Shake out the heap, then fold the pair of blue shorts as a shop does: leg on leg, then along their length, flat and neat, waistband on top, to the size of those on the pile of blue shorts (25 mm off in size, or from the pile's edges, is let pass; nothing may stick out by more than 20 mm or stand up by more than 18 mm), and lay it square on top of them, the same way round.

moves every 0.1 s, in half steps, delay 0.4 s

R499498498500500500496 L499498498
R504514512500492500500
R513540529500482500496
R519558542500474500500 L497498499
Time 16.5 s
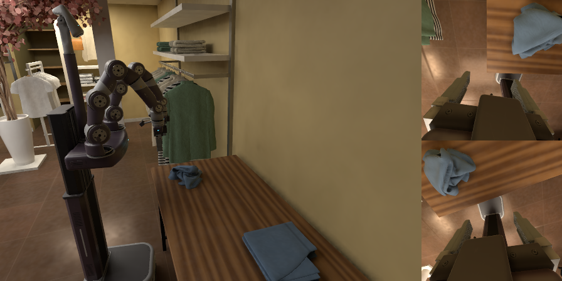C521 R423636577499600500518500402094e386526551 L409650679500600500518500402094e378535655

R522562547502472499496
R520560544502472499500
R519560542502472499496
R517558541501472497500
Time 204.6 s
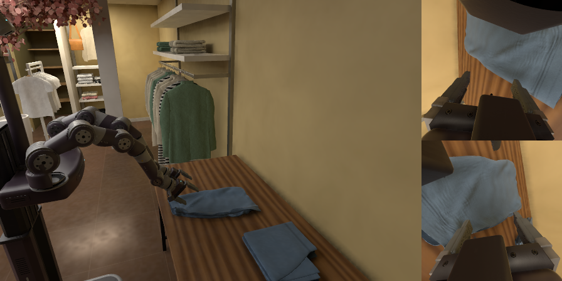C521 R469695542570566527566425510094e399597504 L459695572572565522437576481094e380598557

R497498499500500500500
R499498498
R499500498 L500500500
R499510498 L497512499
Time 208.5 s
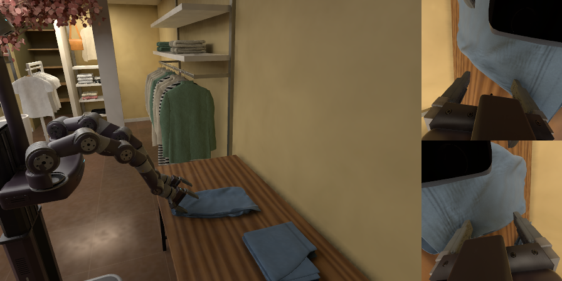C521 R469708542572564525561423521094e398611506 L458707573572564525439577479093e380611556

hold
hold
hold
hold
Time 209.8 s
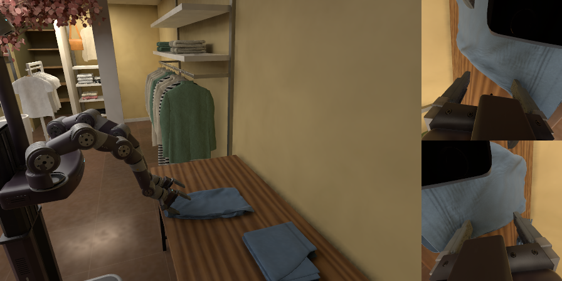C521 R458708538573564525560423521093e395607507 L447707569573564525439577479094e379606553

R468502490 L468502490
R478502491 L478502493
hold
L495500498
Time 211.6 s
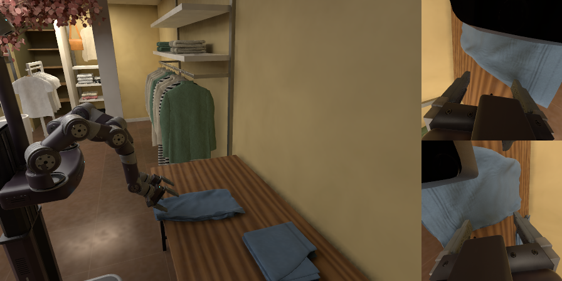C521 R443697533572564525561423521094e390592508 L432700564572565525439576479094e376595549

R449508479 L443506494
R460520485501500497500 L458512493502500495500
R472536490503500492500 L471520492503500492500
R483550493503500489500 L484528495503500492500
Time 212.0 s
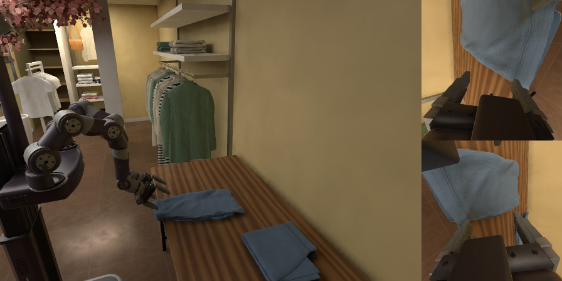C521 R431692528572564525561423521094e385586509 L420697562572564525439576479094e373591547

R488558495502500490500 L489534497504500491500
R493554499503500489500 L494536497503500489500
R498548501505500488500 L496538497504500487500
R498542501505500488500 L498542501504500487500
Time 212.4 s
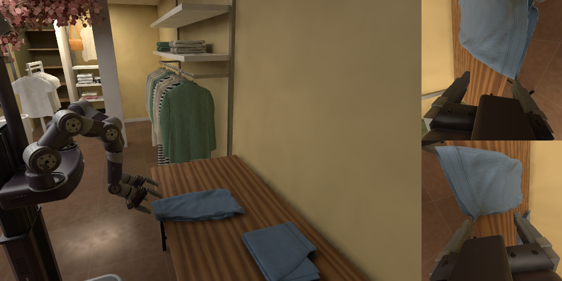C521 R423696524574563526559422520094e382591511 L410700560574562525441578480094e372595545

R499538498505500488500 L498542501505500488500
R499522498503500492500 L497526499503500492500
R497508499
L499498498
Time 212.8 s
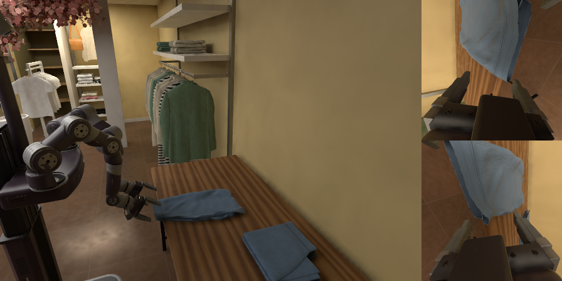C521 R422708524579556527553417518094e380607512 L410708560579555527448583482094e371607543

R497498499
hold
hold
R499500498
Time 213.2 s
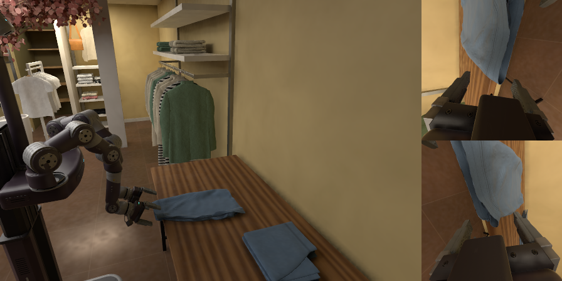C521 R422713524582550528548414516094e378616512 L410714560582550528453587483094e369617542

hold
hold
R499498498
hold
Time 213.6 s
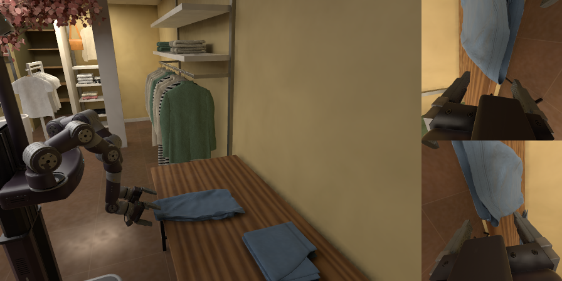C521 R422713524581551528548414516094e378616512 L410714560582550528453587483094e369617542

hold
R514500502500500496497 L512502505501500497497
R527502504503500492500 L525506509502500495494
R532506506503500492497 L527512509503500494500
R527510504503500492500 L522516509503500494491
R522518504503500494496 L517520507503500494500
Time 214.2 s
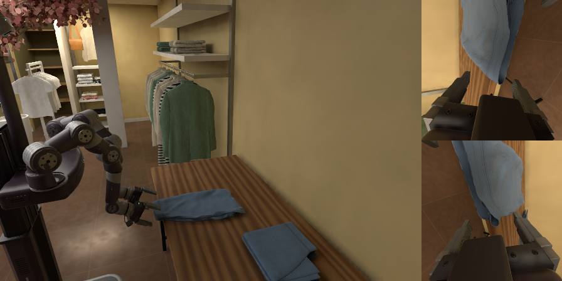C521 R422714524582551528548414516093e378616511 L410714560582550528453587483092e369617542

R518526504502500495500 L514524506502500495491
R513530504502500495496 L513526504502500495500
R511532503 L508526503
R505526502501500497496 L504520503
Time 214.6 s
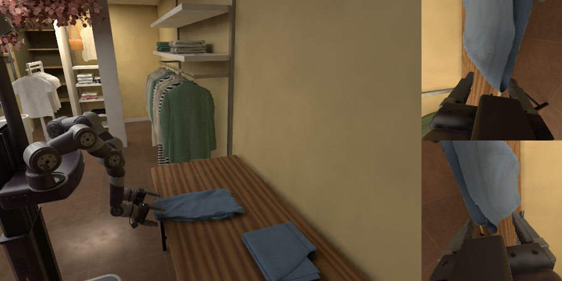C521 R429716525585545529542411515084e381620509 L416717562584545529457589485079e369621544

R503518501 L503514501
R500512500500498500496 L500510500
R500510500 L499506498
hold
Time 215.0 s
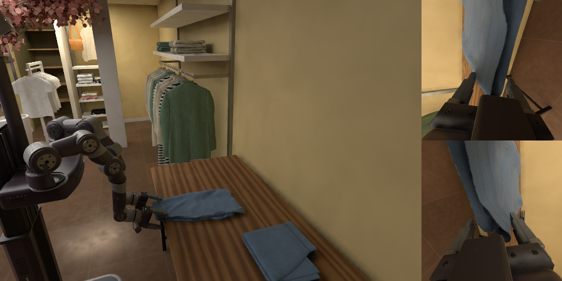C521 R433723526586542529540409514076e381629507 L418723563585543530460590486070e368629545

hold
L498498501
hold
R497498499500500500497
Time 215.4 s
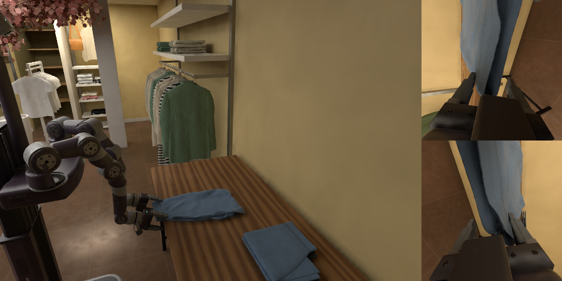C521 R433726526586542530539409514072e380633506 L419725563585543530460590486070e367632546

hold
hold
R500502500 L499502498
L499504498
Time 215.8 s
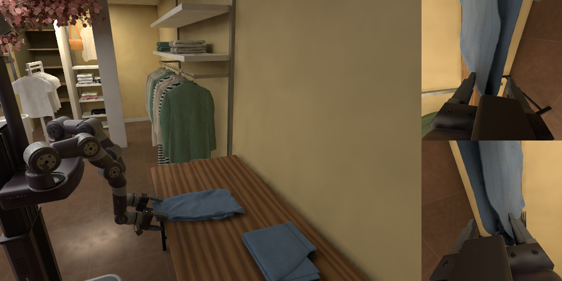C521 R433726526586542530539409514072e380633506 L419725563585543530460590486070e367632546

R495502498 L495502498
R492500497 L492500497
R487500496 L487500496
R483498493 L484500495
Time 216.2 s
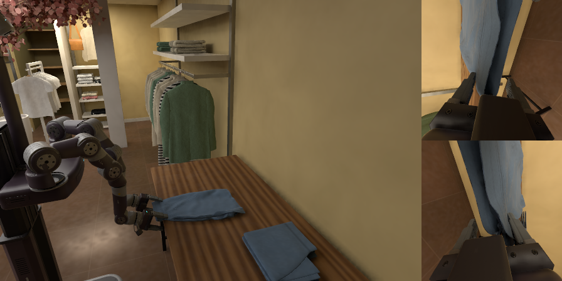C521 R433726526586542530539409514069e380633506 L419725563585543530460590486070e367632546

R481498494 L483498493
R484500495 L484498495
hold
hold
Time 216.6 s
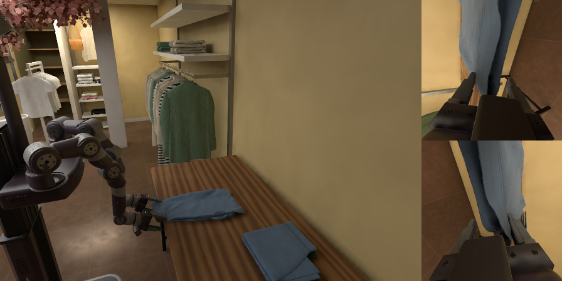C521 R431726526586542530539409514069e379633506 L417725563585543530460590486070e366632545

hold
hold
hold
hold
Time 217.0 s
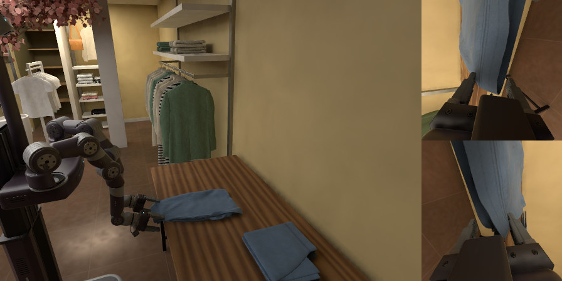C521 R429726525586542530539409514069e378633506 L415725562585543530460590486070e366632544

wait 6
L497500499
hold
hold
hold
hold
hold
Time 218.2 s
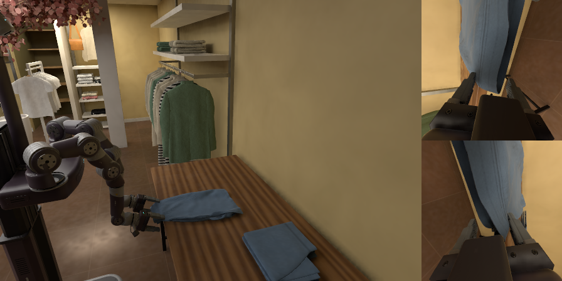C521 R429726525586542530539409514069e378633506 L415725562585543530460590486070e366632544

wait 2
R500496500504502491500 L502498499504500487500
R501494502508502480496 L502496499508500476493
R501492502508500476500 L500492500509500473500
R499488498507500478496 L500488500509500478486
R497484499506500486500 L497484499506500486500
R497482499504500491496 L495486498503500492490
R497484499 L496484497500500496490
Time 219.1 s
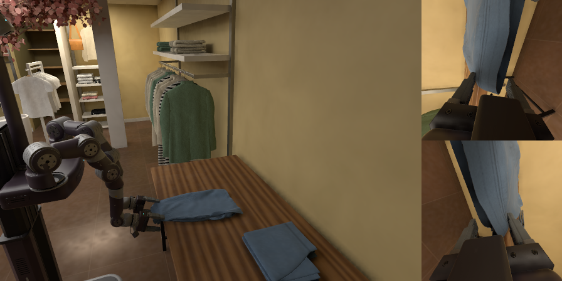C521 R429726525589535530533406511065e376637506 L416725562589534531468594489064e363637544

R497486499499500498496 L496486497500500500497
L497490499
R497496499500500500496
hold
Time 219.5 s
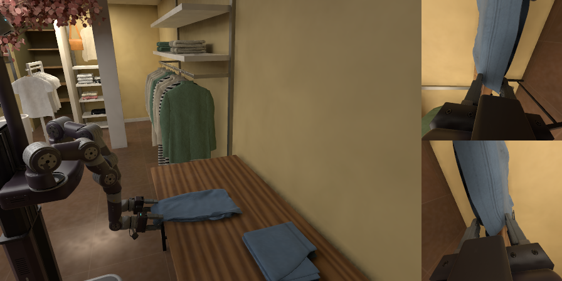C521 R429723525592523532522403507057e374641505 L415722562592522532479598493040e360641543

R498498501502500499496
hold
R499498498500500500496
hold
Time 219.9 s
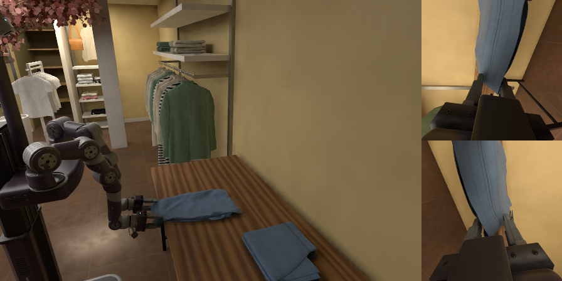C521 R429721525592523532522403508049e374640505 L415721562592522532479597493037e361640543

R499498498500500500496
hold
hold
R493488499500500496511 L492492497502500495504
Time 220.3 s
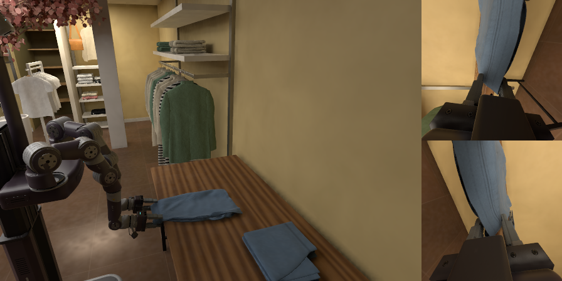C521 R429721525592523532522403507042e374640505 L415721562592522532479597493037e361640543

R487480496502500490515 L484484495503500492508
R483476493502500487500 L479480495503500489500
R483474493504500487503 L481476494505502488503
R484474495504500487500 L486474494506500486500
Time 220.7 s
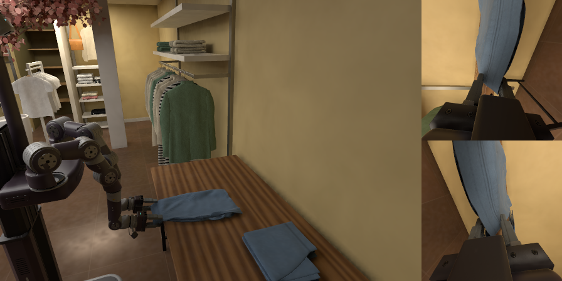C521 R429721525592523532522403507038e374640505 L415721562592522532479597493037e361640543

R488476495504500487500 L488476495504500487500
R496480497503500489500 L495482498503500489500
R503484501503500494500 L503486501
R509490504503500496500 L511490503501500497500
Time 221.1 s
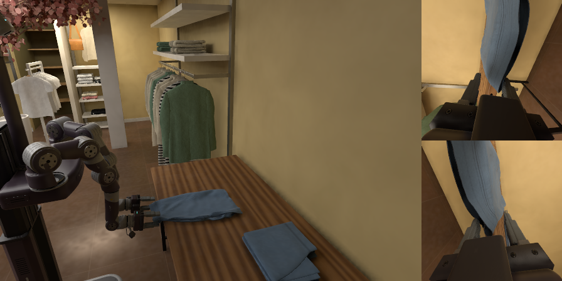C521 R426716524594514532513401505056e371640505 L411717561594514532487599496048e359641541

R514494506 L513494504501500497500
R516496505 L516496505
R516498505 L514498506
R516498505 L514498506
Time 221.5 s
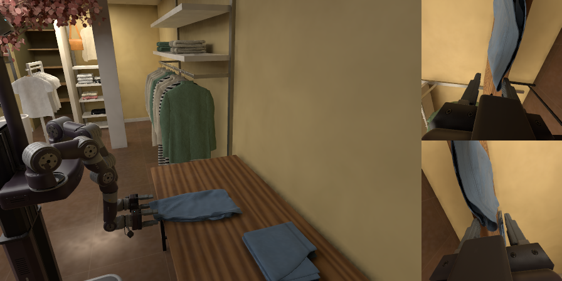C521 R425713523594508532507400503056e371640505 L411713561594508532493600498048e358641541

R513498504 L513498504
R507498501 L508498503
hold
hold
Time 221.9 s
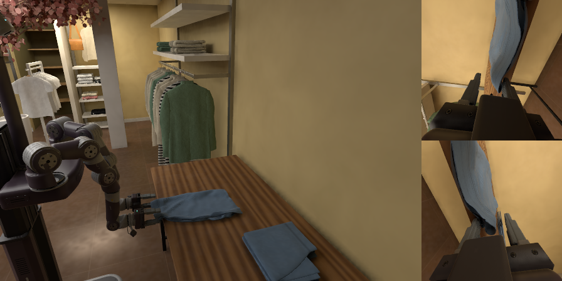C521 R429712525594507533507400502056e373640505 L414713562594506532494600498048e359641542

hold
hold
hold
hold
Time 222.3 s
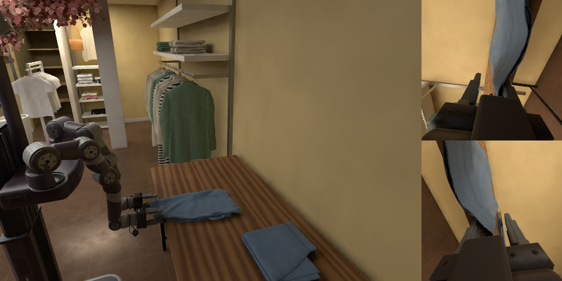C521 R430712525594507533507400503056e374640504 L416713562594506532494600498048e360641543

hold
R496498500 L497502499498500501496
R493496499501502497497 L495508498
R490496498 L492510497500500500496
R487498498500500500497 L492510497
R487498496 L495512498500500500496
R487500496500500500496 L496512497
R488502495 L496510497500500500496
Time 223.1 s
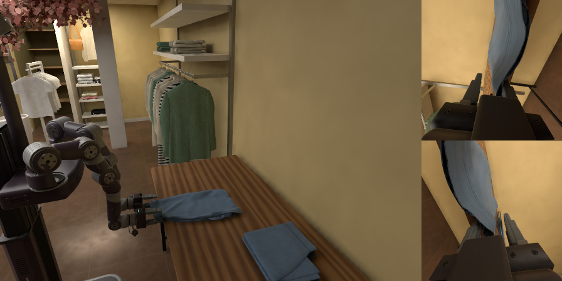C521 R430712525595506532506400502053e373640505 L416714562594507532493600497040e360642543

R491502496 L497506499
R495502498 L497502499500500500496
R497500499 L497500499
L497500499500500500496
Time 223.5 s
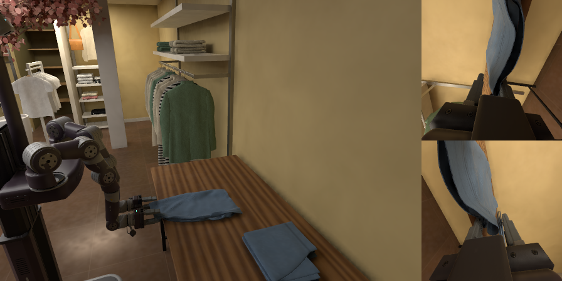C521 R427712525594507532506400502046e372640505 L415717562594507532494600498032e358645543

hold
L500498500500500500496
hold
L499498498500500500496
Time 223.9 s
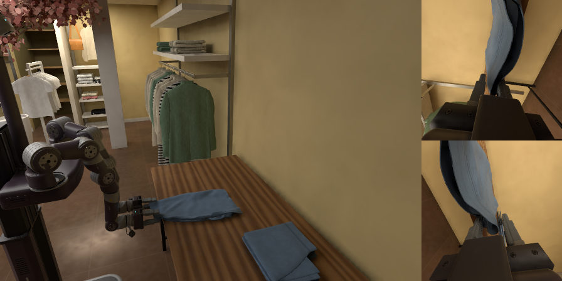C521 R427713524594507532506400502046e371641505 L415718562594507532494600498024e357646543

hold
L497498499500500500496
hold
L498498501500500500497
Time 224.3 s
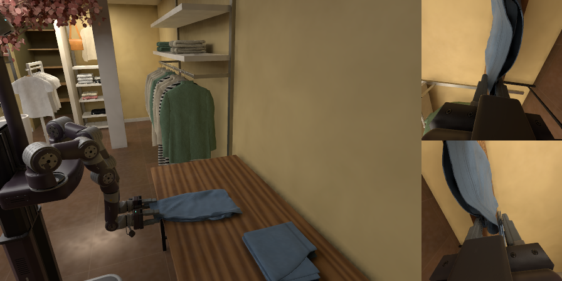C521 R427713524594507532506400502046e371641505 L415718562594507533493600497016e357646543

hold
L499498498500500500497
hold
hold
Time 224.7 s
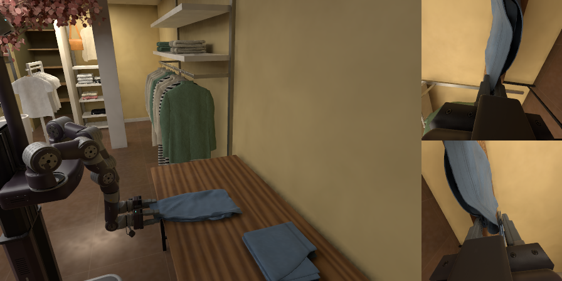C521 R427713524594507532506400502046e371641505 L415718562594507532493600497009e357646543

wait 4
R494500501500500500510
R488502504500498500524
R488504504
R494506501500500500514
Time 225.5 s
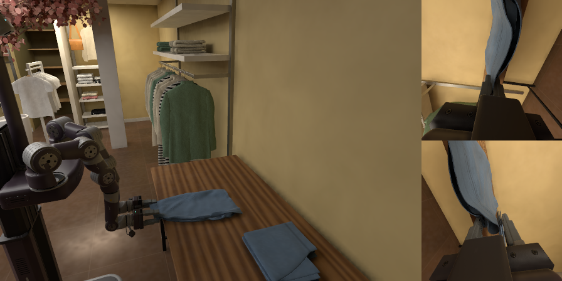C521 R427713524594507532506400502046e371641505 L415718562594507532493600497007e357646543

R502510499
R508512503500500500504
R513508504
R516504505
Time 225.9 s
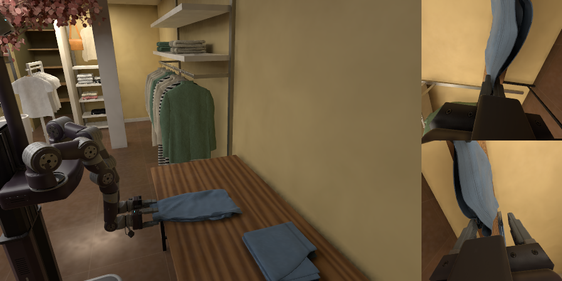C521 R425714525594507533506400503083e370641505 L415718562594507533493600497007e357646543

R516500505
R511500503
hold
R500498500
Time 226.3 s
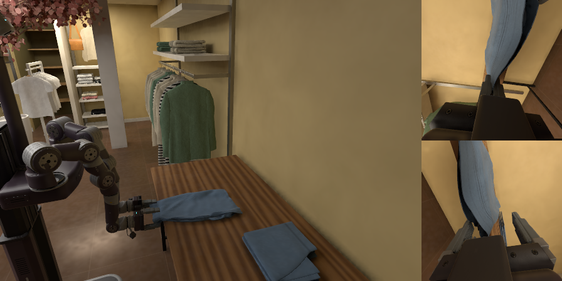C521 R427716525594507533506400503088e370644504 L415718562594507532493600497007e357646543

hold
hold
hold
R500498500501500497496
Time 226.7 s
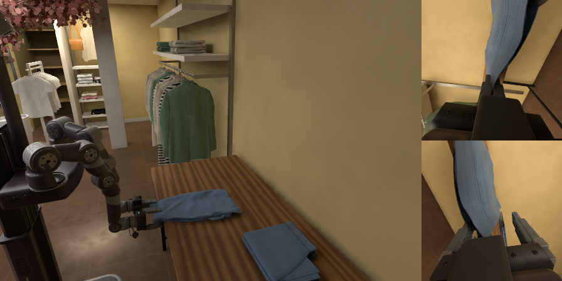C521 R429716526594507533507400502088e372644504 L415718562594507532493600497007e357646543

R499496498503500496500
R495494498502500495496
R492490497502500495496
R488488495502500495496
R487488496503500496496
R487488498501500497496
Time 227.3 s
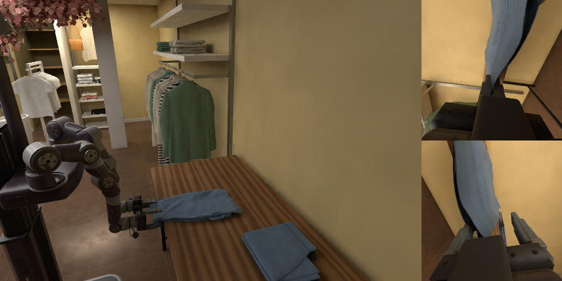C521 R430716526594506533505400502084e372645503 L415718562594507532493600497007e357646543

R492488497501500497496
R494490497500500500496
R496494497500500500496
R497496499500500500496
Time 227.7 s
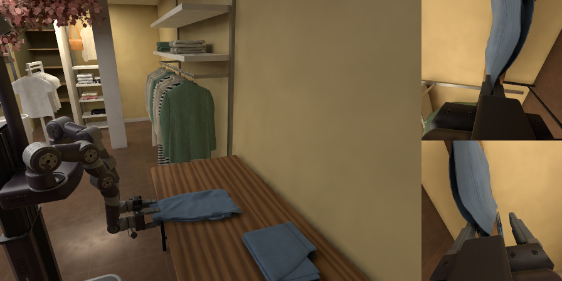C521 R428714525594502533502400501076e370645503 L415718562594507533493600497007e357646543

R497498499500500500496
R497498499500500500496
R497498499500500500496
R499498498500500500496
